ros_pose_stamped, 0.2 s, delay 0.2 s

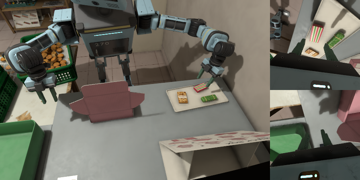R 579 -315 184, 26 1 -96, -3 100 0, 40. L 530 493 74, 7 -27 -96, 97 26 0, 64. Base. Camera 1128 -11 808, -64 11 -76, 20 98 -2
right_pose: {position: {x: 0.5786, y: -0.3153, z: 0.1837}, orientation: {x: -0.016, y: 0.991, z: 0.004, w: 0.133}}
right_gripper: {position: 0.0399}
left_pose: {position: {x: 0.5301, y: 0.4925, z: 0.0745}, orientation: {x: 0.603, y: 0.786, z: -0.085, w: 0.110}}
left_gripper: {position: 0.0645}
base: {forward: 0.0000, left: 0.0000, turn_left: 0.000}

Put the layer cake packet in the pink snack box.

right_pose: {position: {x: 0.5788, y: -0.3155, z: 0.1835}, orientation: {x: -0.016, y: 0.991, z: 0.004, w: 0.133}}
left_pose: {position: {x: 0.5297, y: 0.4934, z: 0.0683}, orientation: {x: 0.604, y: 0.785, z: -0.082, w: 0.109}}
base: {forward: 0.0001, left: 0.0000, turn_left: 0.000}
